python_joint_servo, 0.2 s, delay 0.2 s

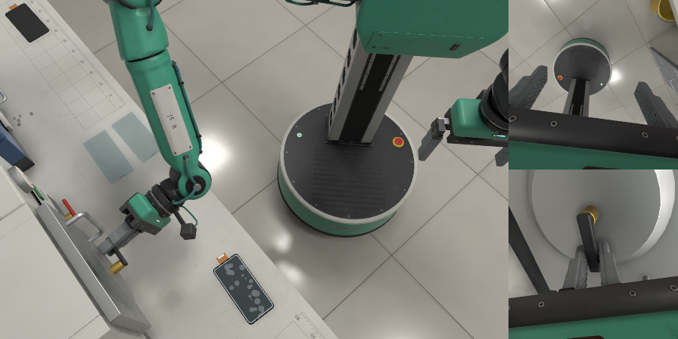R joints -51 128 8 104 11 -70 51, 645 -621 1073, 69 -70 -21, 14 -15 98, 15. L joints 117 16 -87 93 -63 98 -100, 502 -20 1294, 0 0 -100, 0 -100 0, 110. Torso joints 704. Camera 833 -317 1909, -41 -4 -91, -9 100 0
right.servo_j([-0.898, 2.237, 0.138, 1.823, 0.199, -1.215, 0.888])
right.gripper.move(0.015)
left.servo_j([2.045, 0.273, -1.522, 1.628, -1.102, 1.713, -1.740])
left.gripper.move(0.110)
torso.move(0.704)

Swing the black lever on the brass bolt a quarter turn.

right.servo_j([-0.888, 2.256, 0.123, 1.830, 0.214, -1.222, 0.866])
right.gripper.move(0.000)
left.servo_j([2.046, 0.278, -1.521, 1.636, -1.101, 1.712, -1.737])
